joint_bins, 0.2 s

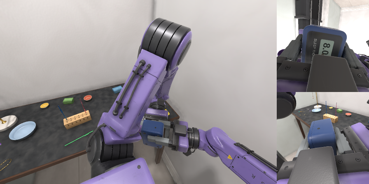R joints 102 -13 70 78 39 -64 -97, 227 291 195, -78 61 -12, 60 79 10, 54. L joints 149 8 -34 125 62 -116 31, 231 287 138, -54 -75 -38, 78 -62 10, 94. Torso joints 659. Camera 83 80 586, 29 72 -63, 93 -38 0

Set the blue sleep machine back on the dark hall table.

128 128 128 128 128 128 128 120 128 127 128 129 128 129 127 152 128
